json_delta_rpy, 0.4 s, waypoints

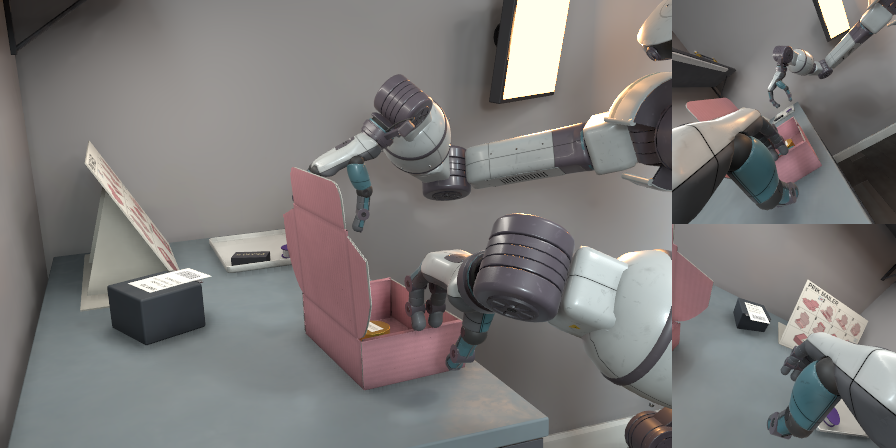R 788 -178 982, 11 0 -99, 98 -18 11, 69, tips 22 13 153, 30 102 155, 5 103 155. L 744 305 930, 8 -45 -89, -15 88 -46, 50, tips 22 -23 153, 30 -93 154, 6 -93 154. Base. Camera 1026 1145 1283, -18 -96 -22, -98 19 -5

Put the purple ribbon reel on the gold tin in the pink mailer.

{"right": {"position": {"x": 26.2, "y": -98.5, "z": -9.0}, "rotation": {"roll": 0.2, "pitch": 2.9, "yaw": -16.3}, "thumb": {"thumb_x": 0.1, "thumb_y": 0.1, "thumb_z": 0.0}, "index": {"index_x": 0.0, "index_y": 0.2, "index_z": 0.0}, "middle": {"middle_x": 0.0, "middle_y": 0.2, "middle_z": 0.0}}, "left": {"position": {"x": 0.2, "y": -0.8, "z": -10.3}, "rotation": {"roll": 1.7, "pitch": 0.3, "yaw": -0.3}, "grip": 0.29, "thumb": {"thumb_x": -0.8, "thumb_y": -0.1, "thumb_z": 0.0}, "index": {"index_x": 0.7, "index_y": 10.7, "index_z": -1.7}, "middle": {"middle_x": -0.2, "middle_y": -1.7, "middle_z": 0.2}}, "base": {"forward": -0.1, "left": 0.1, "turn_left": 0.0}}
